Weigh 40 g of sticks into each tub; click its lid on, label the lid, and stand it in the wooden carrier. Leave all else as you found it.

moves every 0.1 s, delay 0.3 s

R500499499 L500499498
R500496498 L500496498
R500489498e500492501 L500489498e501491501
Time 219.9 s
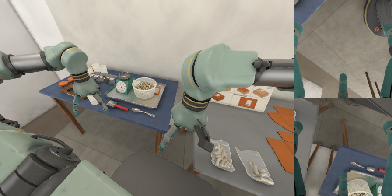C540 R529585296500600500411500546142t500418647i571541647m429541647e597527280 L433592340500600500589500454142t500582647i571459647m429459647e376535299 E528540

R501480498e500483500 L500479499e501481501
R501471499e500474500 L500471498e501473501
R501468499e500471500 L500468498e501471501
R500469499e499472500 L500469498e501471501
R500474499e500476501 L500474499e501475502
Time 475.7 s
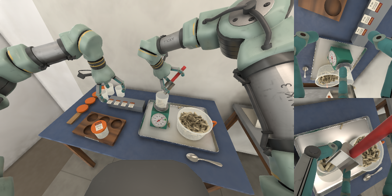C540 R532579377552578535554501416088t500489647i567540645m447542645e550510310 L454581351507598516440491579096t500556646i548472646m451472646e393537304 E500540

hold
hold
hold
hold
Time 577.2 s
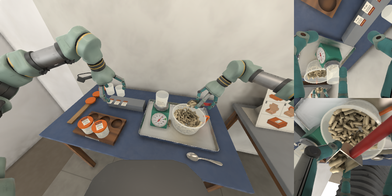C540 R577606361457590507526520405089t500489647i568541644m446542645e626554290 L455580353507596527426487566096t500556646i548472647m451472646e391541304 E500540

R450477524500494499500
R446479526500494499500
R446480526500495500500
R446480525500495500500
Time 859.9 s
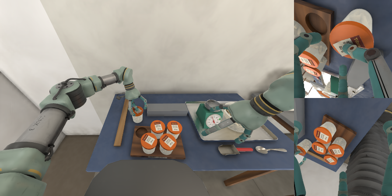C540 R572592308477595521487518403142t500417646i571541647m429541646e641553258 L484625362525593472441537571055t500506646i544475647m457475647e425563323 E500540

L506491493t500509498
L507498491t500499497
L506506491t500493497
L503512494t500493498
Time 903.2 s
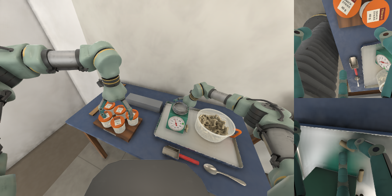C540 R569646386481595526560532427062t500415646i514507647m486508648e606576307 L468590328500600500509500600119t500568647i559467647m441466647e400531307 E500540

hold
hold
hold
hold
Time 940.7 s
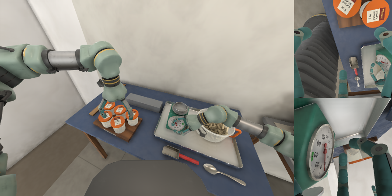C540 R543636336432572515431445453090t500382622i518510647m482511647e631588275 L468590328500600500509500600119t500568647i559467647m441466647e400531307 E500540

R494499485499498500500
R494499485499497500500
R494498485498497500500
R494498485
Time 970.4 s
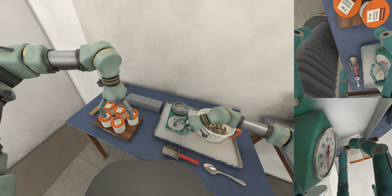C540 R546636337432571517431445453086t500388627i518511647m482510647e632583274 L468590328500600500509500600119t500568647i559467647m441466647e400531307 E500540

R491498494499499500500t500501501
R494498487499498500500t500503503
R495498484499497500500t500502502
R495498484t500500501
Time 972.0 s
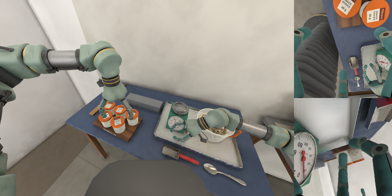C540 R539636326431572508435443450089t500383623i518511647m482510647e632583274 L468590328500600500509500600119t500568647i559467647m441466647e400531307 E500540

R498497494499499500500t500499499
R501490497
R504482499
R506475499
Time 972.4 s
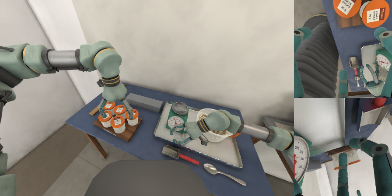C540 R538636321431572506436442450087t500387627i518511647m482510647e633583274 L468590328500600500509500600119t500568647i559467647m441466647e400531307 E500540

R507474500501499499500
R510484503503495491500
R513496507505490482500e492486521
R515506510507487475500e487484530
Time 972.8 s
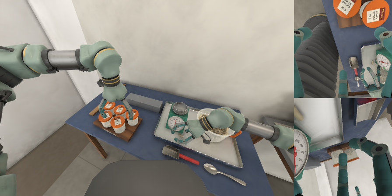C540 R540630321431572506436442449090t500383622i518511647m482510647e634581273 L468590328500600500509500600119t500568647i559467647m441466647e400531307 E500540

R516509512508486472500
R516510512508485471500
R516509511508485471500
R516509511508485471500
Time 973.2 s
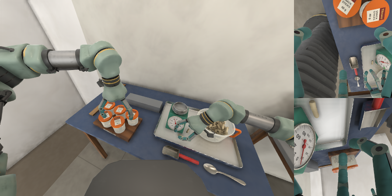C540 R545630324446584503432459439090t500383622i518511647m482510647e632577277 L468590328500600500509500600119t500568647i559467647m441466647e400531307 E500540

R516510510508486472500
R516510510508486472500
R515510510508486473500
R511506507506490480500
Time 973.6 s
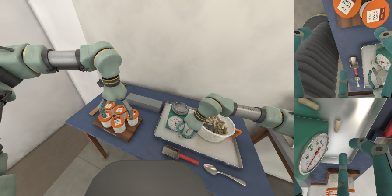C540 R551634328476597505435488425090t500383622i518511647m482510647e627571288 L468590328500600500509500600119t500568647i559467647m441466647e400531307 E500540

hold
hold
hold
hold
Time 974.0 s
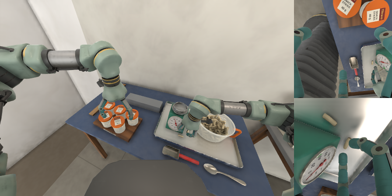C540 R557637331502599512447511416090t500383622i518511647m482510647e620567297 L468590328500600500509500600119t500568647i559467647m441466647e400531307 E500540

R491493479492500505500
R482487460484501509500
R476482445477501513500
R475481444475501514500
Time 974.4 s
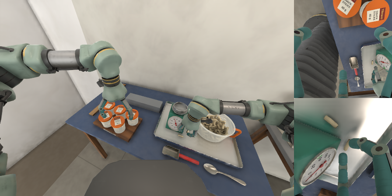C540 R557637331504599512447512416090t500383622i518511647m482510647e619566297 L468590328500600500509500600119t500568647i559467647m441466647e400531307 E500540

R474484456476500515500
R472487470477500515500
R470490483478501516500
R470492489479501515500
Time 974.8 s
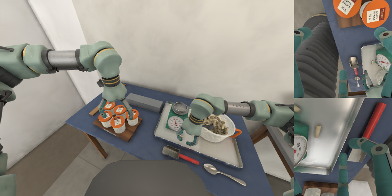C540 R549632314490599487447484417090t500383622i518511647m482510647e620567296 L468590328500600500509500600119t500568647i559467647m441466647e400531307 E500540

R473498497485501511500e487513511
R475506505e483510515
R478511511
R479514513
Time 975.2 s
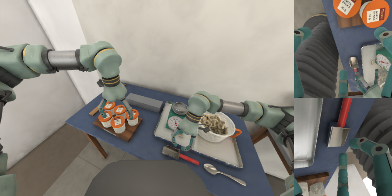C540 R539629307473589463452454425090t500383622i518511647m482510647e619572297 L468590328500600500509500600119t500568647i559467647m441466647e400531307 E500540

R485514509
R492516505
R497516502
R500515501
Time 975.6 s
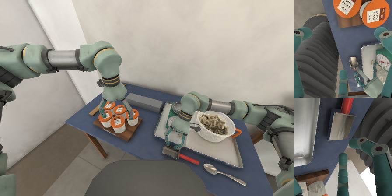C540 R532632310470586459453450428090t500383622i518511647m482510647e613575302 L468590328500600500509500600119t500568647i559467647m441466647e400531307 E500540

R502510499
R505504498
R507500497
R507499496
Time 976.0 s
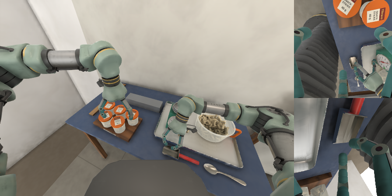C540 R530638311470586459453450428090t500383622i518511647m482510647e610578303 L468590328500600500509500600119t500568647i559467647m441466647e400531307 E500540

R506499493
R505499491
R504499489
R503498489
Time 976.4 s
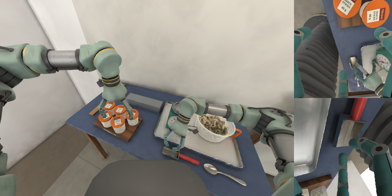C540 R532639311470586460453450427090t500383622i518511647m482510647e612579302 L468590328500600500509500600119t500568647i559467647m441466647e400531307 E500540

R504498489
R506498490
R507499491
R507499492
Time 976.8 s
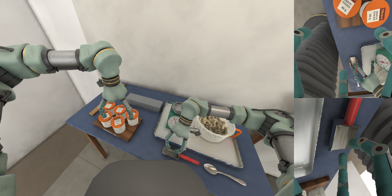C540 R534639308470586460453450427090t500383622i518511647m482510647e614579300 L468590328500600500509500600119t500568647i559467647m441466647e400531307 E500540

R505499494
R503498496
R501491499
R500483500
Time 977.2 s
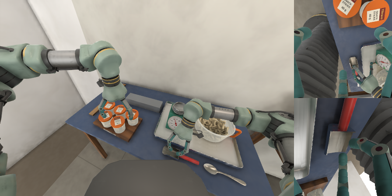C540 R536639305470586460453450427090t500383622i518511647m482510647e616579298 L468590328500600500509500600119t500568647i559467647m441466647e400531307 E500540

R500476502
R501476502501500499500
R509483506508501494500
R516492510515502488500
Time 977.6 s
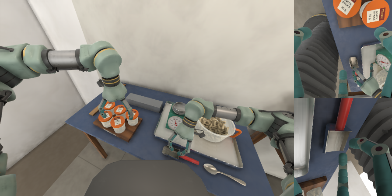C540 R537636305470586460453450427090t500383622i518511647m482510647e617578297 L468590328500600500509500600119t500568647i559467647m441466647e400531307 E500540

R524499514520503483500
R526503517522503481500
R526506526522502482500
R525510535522501483500
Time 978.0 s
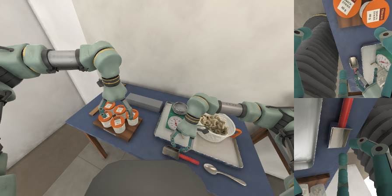C540 R540631308477592469448461424090t500383622i518511647m482510647e618573297 L468590328500600500509500600119t500568647i559467647m441466647e400531307 E500540

R524512542522500484500
R523513543521500485500
R516508530515500489500
R508504515
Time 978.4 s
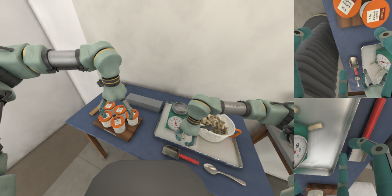C540 R550634318496600494442493419090t500383622i518511647m482510647e618567298 L468590328500600500509500600119t500568647i559467647m441466647e400531307 E500540

R502500503
hold
hold
R493493481493499506500
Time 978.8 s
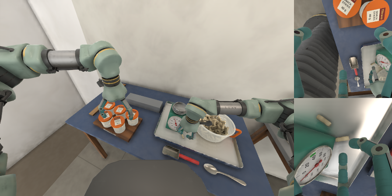C540 R556637328508599510442513420090t500383622i518511647m482510647e616565300 L468590328500600500509500600119t500568647i559467647m441466647e400531307 E500540

R486487465485497512500
R481482451479496516500
R480482451477495517500e512504488
R479484461477496517500e506507493
R477487474477497517500e500509499
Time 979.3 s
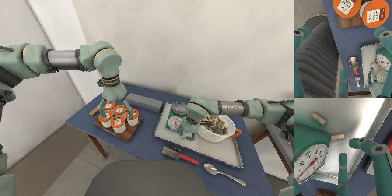C540 R554636323503600504442505419090t500383622i518511647m482510647e618566298 L468590328500600500509500600119t500568647i559467647m441466647e400531307 E500540

R476490484478498516500
R476493490479498515500
R475504498485498511500
R475516505492499506500
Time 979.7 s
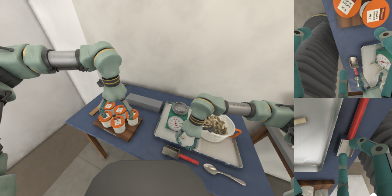C540 R546631309484596478449472419090t500383622i518511647m482510647e621568296 L468590328500600500509500600119t500568647i559467647m441466647e400531307 E500540

R481522507
R489521505
R496517502
R500514499
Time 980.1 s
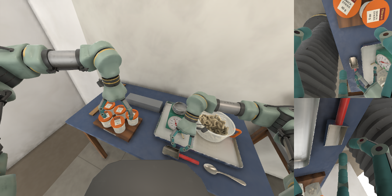C540 R538631307471587459456450425090t500383622i518511647m482510647e616573299 L468590328500600500509500600119t500568647i559467647m441466647e400531307 E500540

R505509497
R509504495
R510500494
R509499494
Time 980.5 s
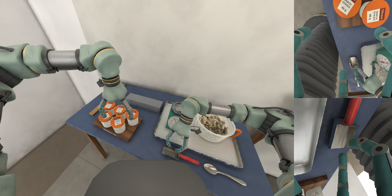C540 R535638308471586459456450426090t500383622i518511647m482510647e614577301 L468590328500600500509500600119t500568647i559467647m441466647e400531307 E500540

R509499494
R509499494t500501501
R508499494
R508499494
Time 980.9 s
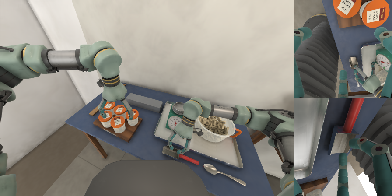C540 R538639307471587459456450426090t500383622i518511647m482510647e616577298 L468590328500600500509500600119t500568647i559467647m441466647e400531307 E500540

R508499494t500501501
R508499494
R506499495t500501501
R503497497t500501501
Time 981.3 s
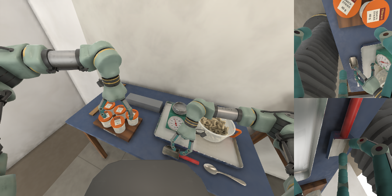C540 R541639305471587459456450425089t500384623i518511647m482510647e619577296 L468590328500600500509500600119t500568647i559467647m441466647e400531307 E500540

R501491499t500501502
R499483501
R499476502t500499500
R499476503501500499500
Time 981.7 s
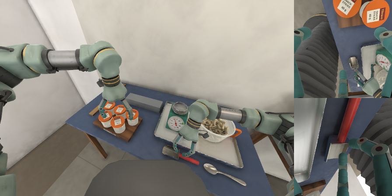C540 R543639304471587459456450425088t500385624i518511647m482510647e621577294 L468590328500600500509500600119t500568647i559467647m441466647e400531307 E500540

R504483507508500494500t500498498
R509492510515500488500t500500499
R514499515521500484500t500499499
R516502517523501483500
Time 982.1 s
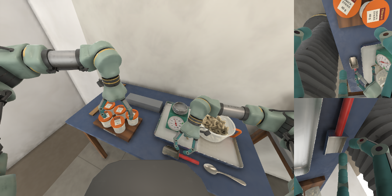C540 R543633305471587459456450425088t500385625i518511647m482510647e621574294 L468590328500600500509500600119t500568647i559467647m441466647e400531307 E500540

R518505522521500485500t500498498
R520507526518499488500
R522508529516498491500
R523508530515498492500
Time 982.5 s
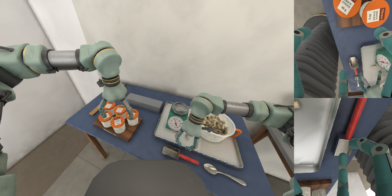C540 R548632310486596478449474418089t500384623i518511647m482510647e620568296 L468590328500600500509500600119t500568647i559467647m441466647e400531307 E500540

R523508530515498492500
R521508528514498492500
R514506519510499495500
R507502509
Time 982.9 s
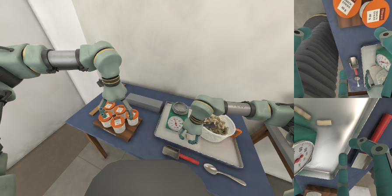C540 R555635320498600498449497414089t500383623i518511647m482510647e621566295 L468590328500600500509500600119t500568647i559467647m441466647e400531307 E500540

Re499497501
hold
hold
hold
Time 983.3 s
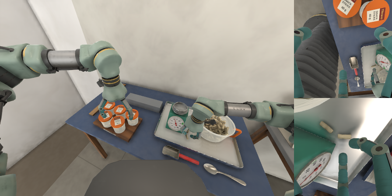C540 R561637328504599511451511414089t500383623i518511647m482510647e622565295 L468590328500600500509500600119t500568647i559467647m441466647e400531307 E500540

R501507500504491499500
R502514501508483498500
R503519501509479497500
R503517501508483498500
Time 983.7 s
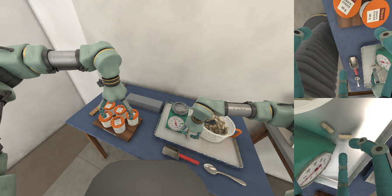C540 R561637328505599511450512414089t500383623i518511647m482510647e622565295 L468590328500600500509500600119t500568647i559467647m441466647e400531307 E500540

R502513500505489499500
R501510500
R499507499
R499506499
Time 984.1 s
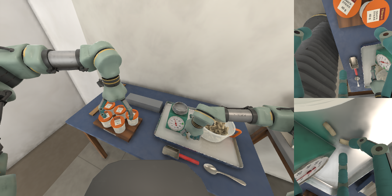C540 R562643330504598520469520407089t500383623i518511647m482510647e623567293 L468590328500600500509500600119t500568647i559467647m441466647e400531307 E500540

hold
hold
hold
R500499499
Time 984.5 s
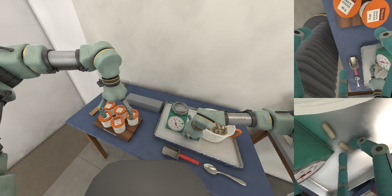C540 R562646330503597522473522406089t500383623i518511647m482510647e623569292 L468590328500600500509500600119t500568647i559467647m441466647e400531307 E500540

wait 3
Ri492495501m508495501
hold
Ri491495500m509495500
Ri490494499m507496499
Ri493496499
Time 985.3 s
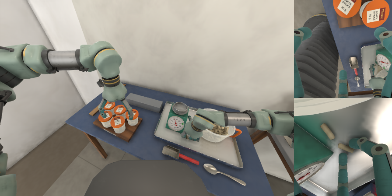C540 R562647330503597522473522406088t500383623i517510647m483510647e623570292 L468590328500600500509500600119t500568647i559467647m441466647e400531307 E500540

Ri497498499
Ri499500499
hold
hold
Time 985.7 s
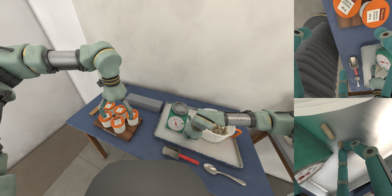C540 R562647330503597522473522406074t500383623i508504648m491505648e623569292 L468590328500600500509500600119t500568647i559467647m441466647e400531307 E500540

hold
hold
hold
hold
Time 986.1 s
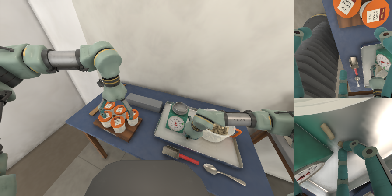C540 R562647330503597522473522406074t500383623i508504647m492504648e623569292 L468590328500600500509500600119t500568647i559467647m441466647e400531307 E500540

hold
hold
hold
hold
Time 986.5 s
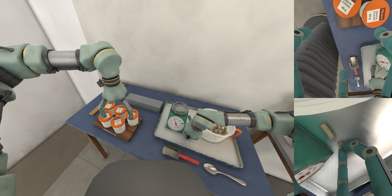C540 R562647330503597522473522406074t500383623i508504647m492504648e623569292 L468590328500600500509500600119t500568647i559467647m441466647e400531307 E500540

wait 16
Ri508505500m492505500
hold
Ri508505499m492505499
hold
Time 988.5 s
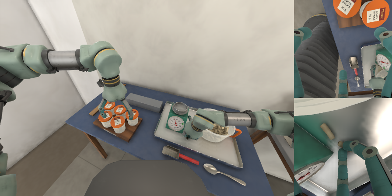C540 R562647330503597522473522406074t500383623i508504647m492504648e623569292 L468590328500600500509500600119t500568647i559467647m441466647e400531307 E500540

Ri502502500
hold
hold
hold
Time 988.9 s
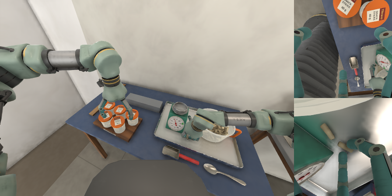C540 R562647330503597522473522406086t500383623i515508646m484509647e623569292 L468590328500600500509500600119t500568647i559467647m441466647e400531307 E500540

hold
R499500499
R499501499
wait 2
R500501500i501501500
hold
Ri502502501
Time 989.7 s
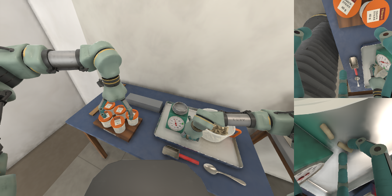C540 R562647330503597522473522406087t500383623i516509646m483509647e623570292 L468590328500600500509500600119t500568647i559467647m441466647e400531307 E500540

Ri503503501
Ri504503502m501501500
Ri504504503m501501501
Ri505504504
hold
Ri493497501m508495500
Ri491495501m509494500
Rm508494499
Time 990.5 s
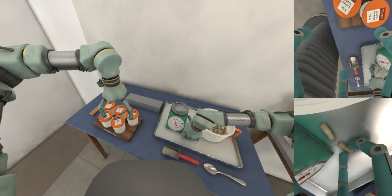C540 R562647330503597523473523406087t500383623i516509647m484510647e623570292 L468590328500600500509500600119t500568647i559467647m441466647e400531307 E500540

Ri491496500
Rt500499499i490496499
R498502501501500500500i488495497
Ri484494494
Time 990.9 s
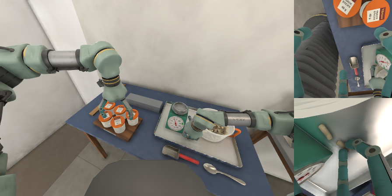C540 R563647330503597522473522406077t500383623i512506649m491505647e623570293 L468590329500600500509500600119t500568647i559467647m441466647e400531308 E500540

Rt500500501i487495492
Ri497499496
Rt500501501i503502499m503501499
Rt500501501i505504502m504502499
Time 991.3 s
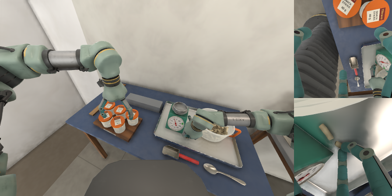C540 R562647330503597523473523406071t500382622i503502647m491503647e623570292 L468590329500600500509500600119t500568647i559467647m441466647e400531307 E500540

Rt500501500i506504502m503501499
Rt500500499i504503502
Rt500499499
Rt500495495
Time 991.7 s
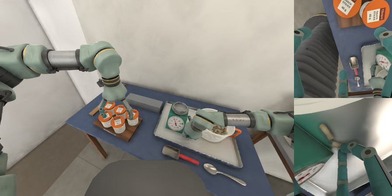C540 R562647330503597523473523407071t500383623i504501645m491504647e623570292 L468590328500600500509500600119t500568647i559467647m441466647e400531307 E500540

hold
Rm502499500
Rm503499500
Rm504499500
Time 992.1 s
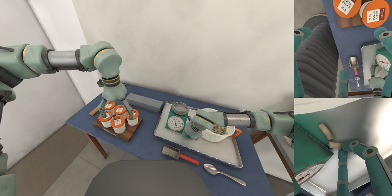C540 R562648330503597523473523407073t500384623i507503646m492504647e623570292 L468590328500600500509500600119t500568647i559467647m441466647e400531307 E500540

hold
Rm504500499
Rm503501498
Rm502502498
